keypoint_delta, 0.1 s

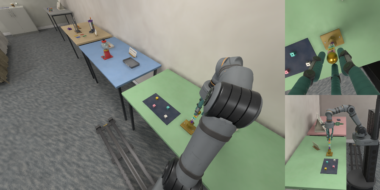R 330 529 354, 0 100 0, 86 0 -50, 34. Base. Camera 731, 0 74 68, 100 0 0

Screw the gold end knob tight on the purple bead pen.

R500499500495500481508500520
